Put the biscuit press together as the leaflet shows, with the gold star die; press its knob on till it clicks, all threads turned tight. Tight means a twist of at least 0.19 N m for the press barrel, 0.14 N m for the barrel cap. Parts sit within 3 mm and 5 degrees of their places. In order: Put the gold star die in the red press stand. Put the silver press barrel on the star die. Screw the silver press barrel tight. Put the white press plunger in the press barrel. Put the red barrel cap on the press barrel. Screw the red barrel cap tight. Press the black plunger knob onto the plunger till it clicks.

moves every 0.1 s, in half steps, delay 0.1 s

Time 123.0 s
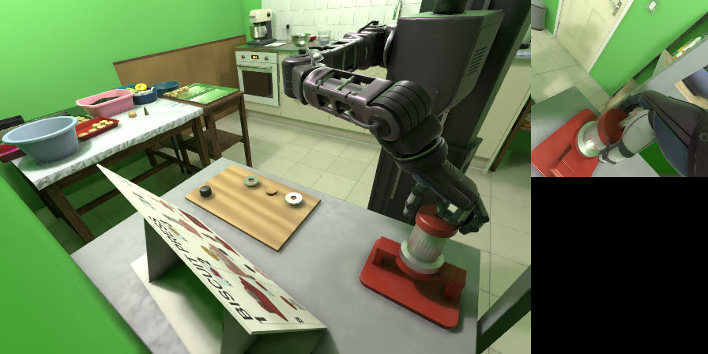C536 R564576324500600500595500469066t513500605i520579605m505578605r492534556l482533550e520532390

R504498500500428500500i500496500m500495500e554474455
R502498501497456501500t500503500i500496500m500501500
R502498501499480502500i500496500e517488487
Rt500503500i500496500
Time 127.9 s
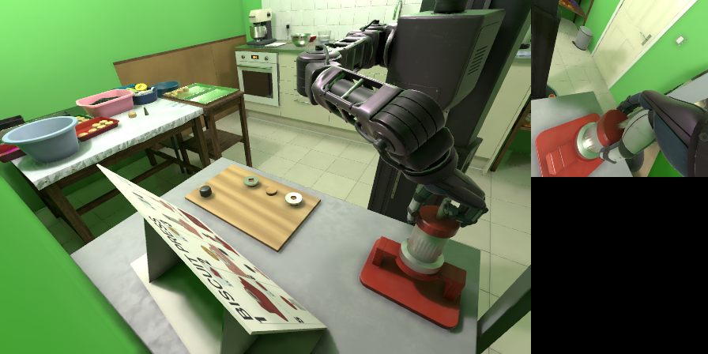C536 R565576324501600500600499495060t513503605i520576606m505575605r492534556l482533550e524530386

Rt499504500i500496500m500495500
Rt500504500i500496500m500501500
Rt500502500i500499500m500499500
Rt500507500i500497500m500495499r500500499l500500499
Rt501513500i500494500m500491499r500500497l500500498
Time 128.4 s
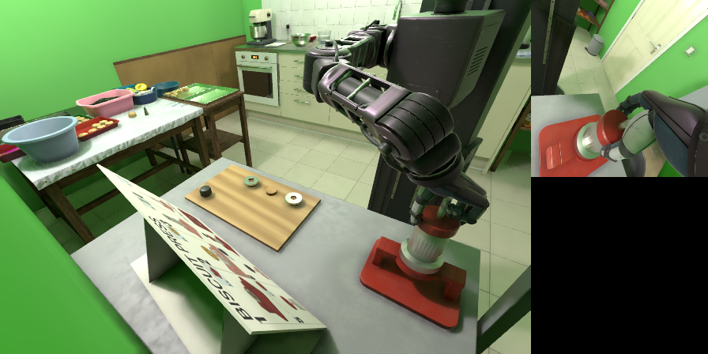C536 R565576323500600500600500503056t513506605i520574605m505574605r492534556l482533550e528529384

Rt501515499i499493500m500491499l501500498
Rt501515499i499492500m500490499l501500498
R500498500500504500500r500500498l501500498
R500498500500522500500r500500498
R500500500500546500500r499500498l500500498
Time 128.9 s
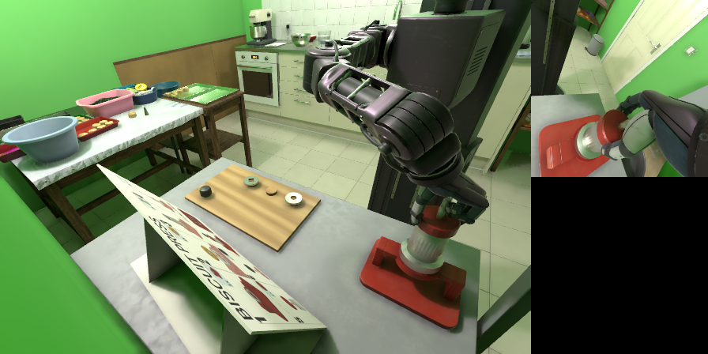C536 R565576323500600500600500502054t513507605i520573605m505574605r492534553l483533548e527529384

R500500500500574500500r499500498l500500498e446496545
R500500500500594500500e442490552
R500500500498604499500i499492500r500500498l500500498
R500500500498602499500
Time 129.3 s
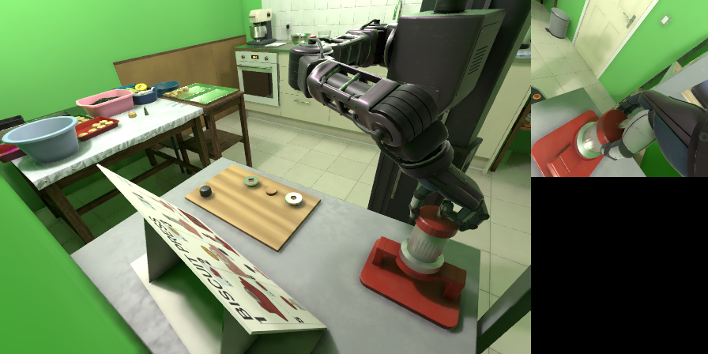C536 R565576323499600501591501460054t514507605i520573605m506573605r491534550l482533545e519527391

R499500502498596499500e498404520
R501500503500588500500e518404506
R501500503502586501500t499514499r500501499l500501499e515456497
R501500503502592501500e511498488
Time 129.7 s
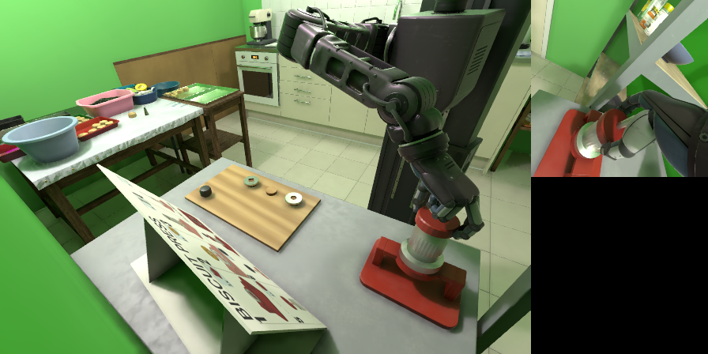C536 R565576323500600500549500413054t514507605i520573606m506574605r492534549l482533544e517512396

R499500502500602500500e513528478
R499500502497606501500e520556465
R499500502499608502500e536556454
R499500502499608502500t499514499r500501499l500501500e562508446
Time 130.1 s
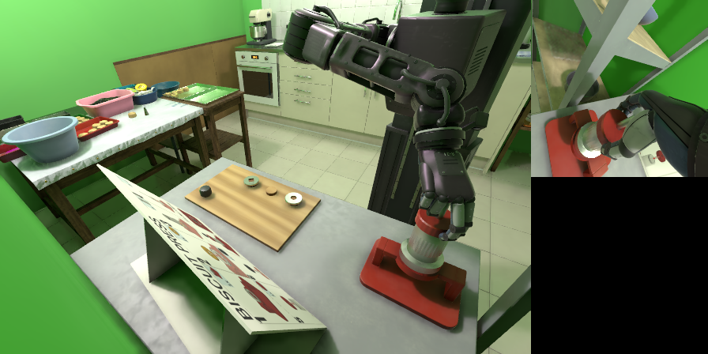C536 R565576323501600500477500403054t514507605i520573606m506574605r492534548l482534543e521519390

R501500503501604503500e587440446
R501500503501586503500e592416456
R501498503502564501500t498509500i499495500m500494500e577434471
R498498503500536500500t500501500i500499500m500499500
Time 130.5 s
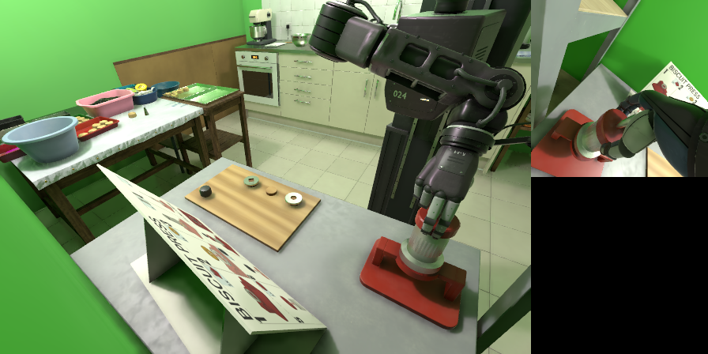C536 R565576323500600500423500436054t514507605i520573606m506573605r492535547l482535543e537507381

Rt500498500i500502500m500502500r500499500l500499500
R500500504t500496500i500504500m500504500
R501500503500490500500t499495500i500506500m500506500r500500501l500499501
R502500501500468500500t498494500m500504500r500499503l500500503e472510512
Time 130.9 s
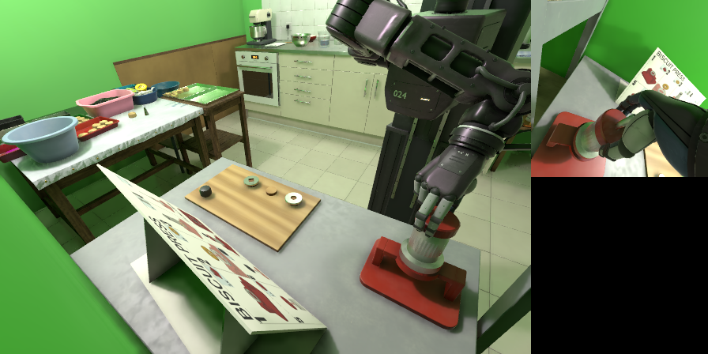C536 R565576324500600500417500444060t515503605i520576606m506576605r492534547l481534543e539506381

R503500499500444500500t499497500i500502500r500499506l501499503e442534524
R502500501501420498500l501499505e412568539
R501500503501404498500t499500500e406584550
R499500502498394499500r500501503l500500503e417570556
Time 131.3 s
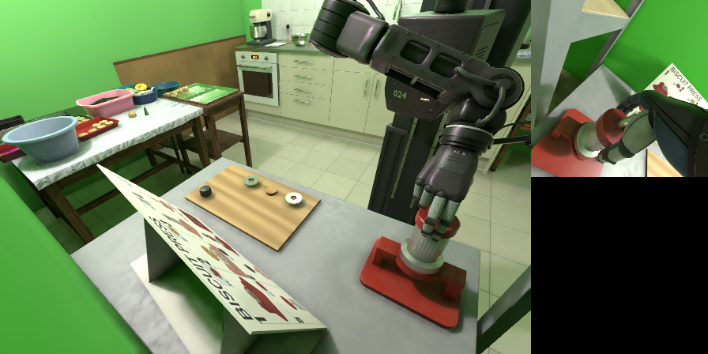C536 R565576323500600501439500421067t513499605i520579606m506579605r492533552l482533547e529512385

R499500502498394499500r500500502
R500500500498394499500l500500501
R503498499498394499500
R501498498498398499500
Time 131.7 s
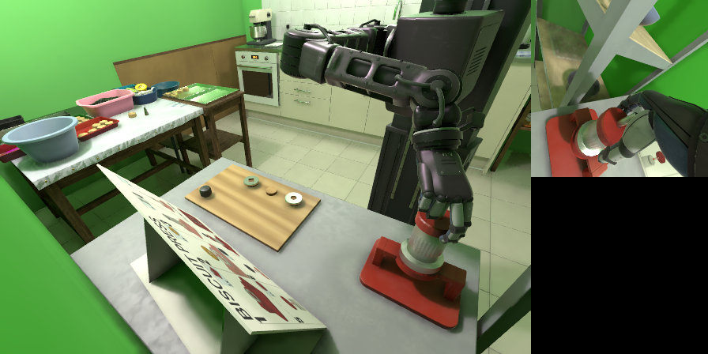C536 R565576324500600501506501400068t513499605i520579606m506579605r492534555l482533550e516522394

R501498498498400499500
R501498498499402497500
R503498499501398498500
R503498499500394500500e539544460
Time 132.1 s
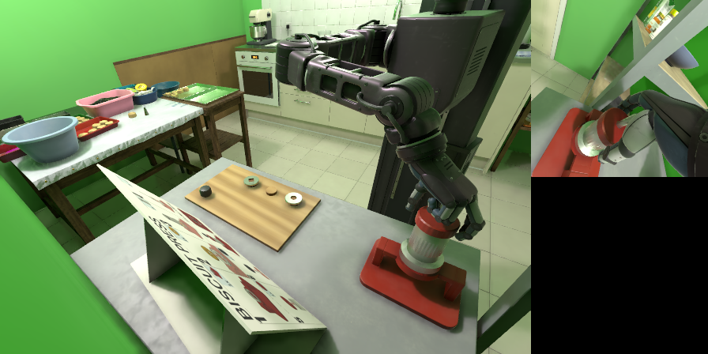C536 R565576324500600500567501426068t513499605i520579606m506579605r492533555l482533550e514527396

R503500499500396500500t500503500i499496500m499495500e552506449
R505500499498408499500e558480444
R504500498498428499500t500503500i500496500m500495500e554478455
R503496499497456501500t500503500i500496500m500501500
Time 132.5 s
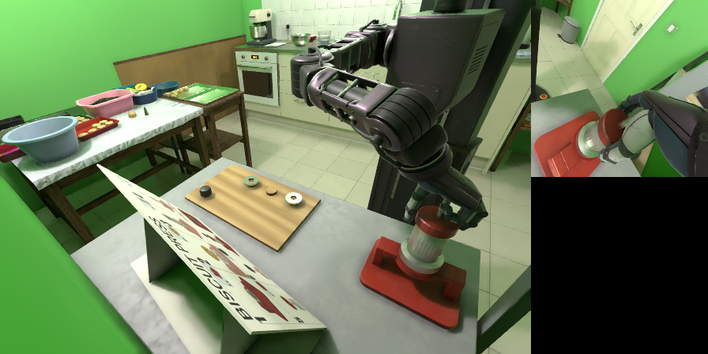C536 R565576324500600501599500483062t513501605i520576606m505576605r492533555l482533550e523531388

R502498501499482502500i500496500e516486488
Rt500503500i500496500
Rt500503500i500501500
hold
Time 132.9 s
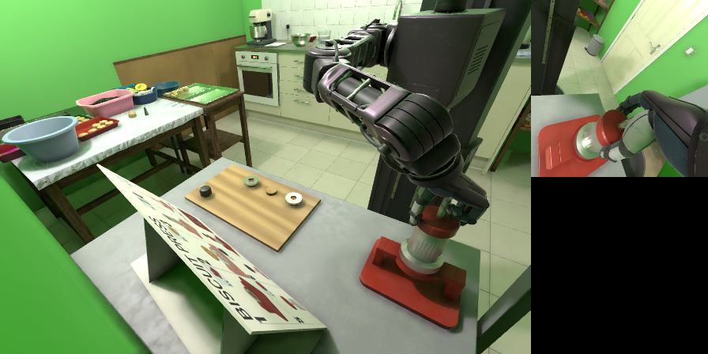C536 R565576323500600500600500503059t513504605i520573606m505577605r492533555l482533550e528528384

Rt500501500i500499500m500499500
Rt500506500i500495500m500496500r500501499l500500499
Rt501512500i500492500m500493500r500500497l501500498
Rt501514499m500493499
R502498501500512500500t501517499i499491500m500493499r500500498l501500498
R502500501500534500500t501518499i499490500m500493499r500500498l500500498
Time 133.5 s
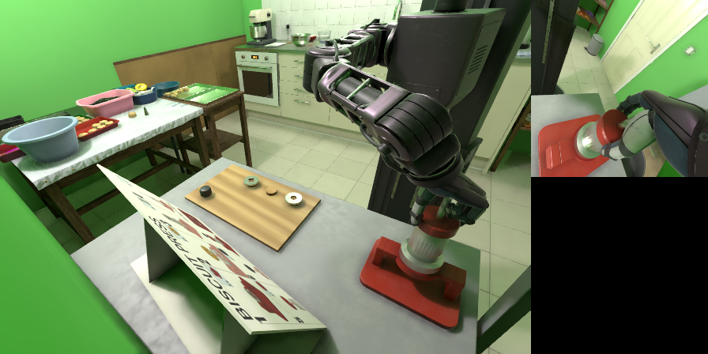C536 R565576323500600500600500503054t513507605i520573606m505574605r492534553l483533548e528528384

R501500503500560500500t501520498i499488499m500491499r500500498
R501500503500584500500r500500498l500500498
R502500501500600500500r500500498e446482554
R502500501500604500500
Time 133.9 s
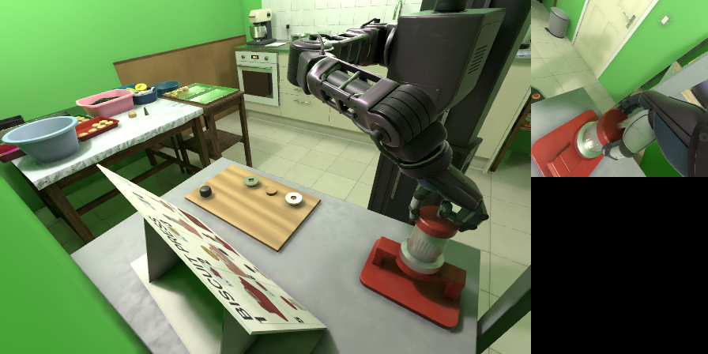C536 R565576323499600500588501452053t512507605i521573605m505574605r492534550l482533546e518525392

R502498501498600499500t503519498r500500498l500501498
R502498501498590499500
R501500503500586500500e516430500
R501500503502590501500r499501499l500501499e512482491
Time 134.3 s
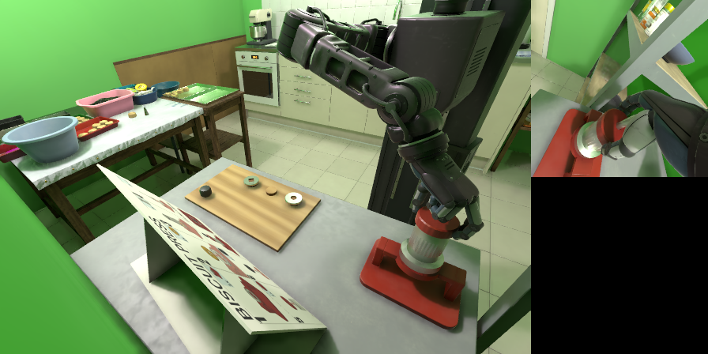C536 R565576323500600500549500413053t513507605i521573605m505574605r492534549l482534544e516514396

R502500501500598500500
R502500501497606501500e517542471
R502500501499608502500e526566459
R500500500500608500500r500501499e541548452
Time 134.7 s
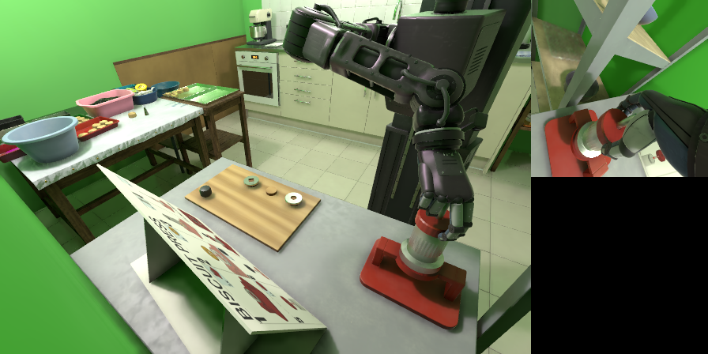C536 R565576323500600500477500403053t512508605i521573605m506574605r491534548l482535543e520517391

R500500500502608501500e576472445
R499500502501596503500e591422451
R499498502501578503500t507519498i496488500r500501500l500501500e592420461
R499498502499550502500t512519498
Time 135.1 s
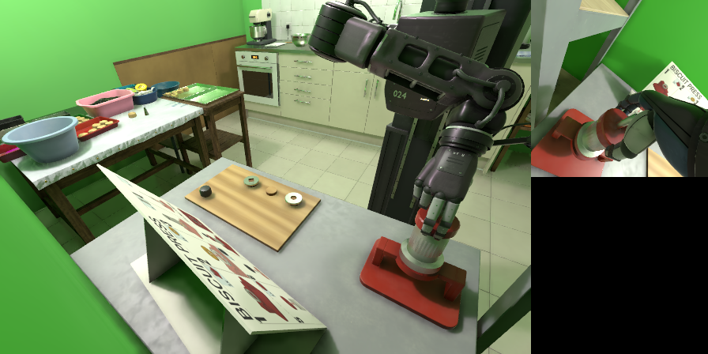C536 R565576323500600500424500435052t506508604i522572605m506573605r492535547l482535543e535509382

Re532480489
R503498499500508500500t516519498i497488499
hold
Rt517519498m499492499
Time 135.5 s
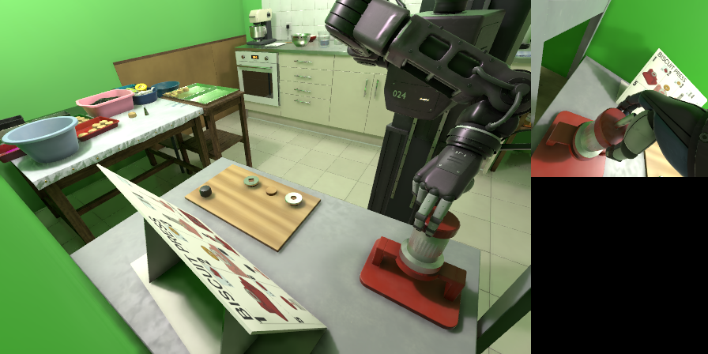C536 R565576324500600500418500443052t506508604i521572606m506572605r492536547l482535543e539506381

Rt511512500i498493500m499495500
Rt501502500i500499500m500499500
Rt499498500i500502500m501502500
Rt499497500i500504500m501504500
Rt501493500i500507500m500508500r500499501l500499501
Rt505492500i499506500r500499504
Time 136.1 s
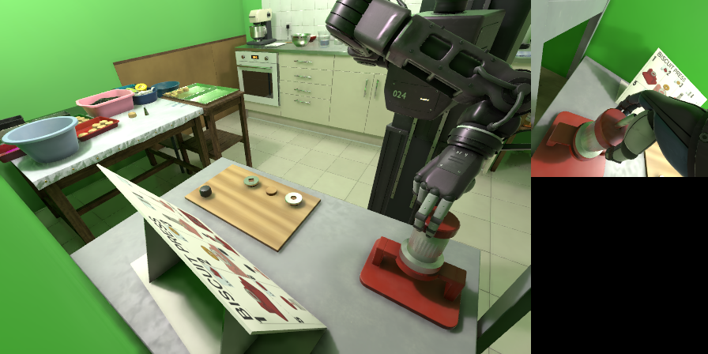C536 R565576323500600500417500444057t505505604i521575606m506574606r492536547l482536543e539506381

Rt505495500i499503500m499504500r500499503l500499503
Rt505498500r500499506l501498505
Ri499500500
Rt502500500l500500502
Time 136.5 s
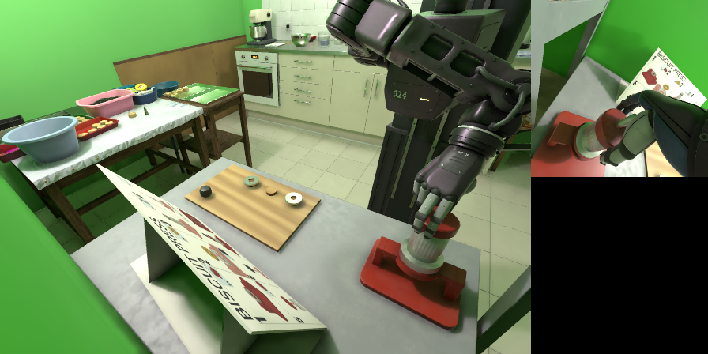C536 R565576323500600500417500444069t510499604i521580606m505580606r492534551l482534546e539506381

Rr500500502l500500501
Rl500500501
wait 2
R502480501500496500500l500500501
R498460503502494501500t500504500i500498500m500497500
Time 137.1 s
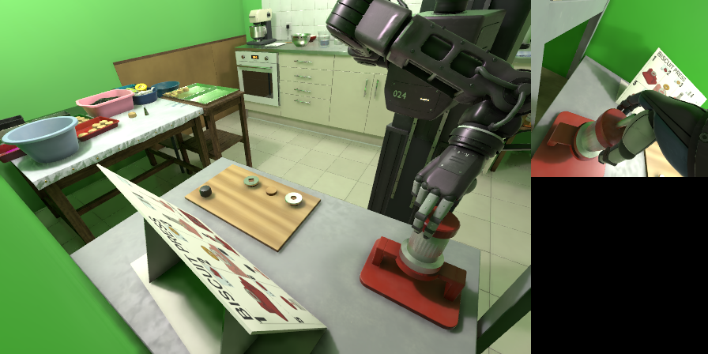C536 R565575323500600500418500443069t512499604i520580606m505580606r492534555l482533549e539506381

R473458519505490503500t500505500i500490500m500489500
R441476538508486507500t500505500i500490500
R414500552509482508500t500505500i500497500m500495500e421494556
R403514559509482508500t500505500i500497499m500498499e416508562
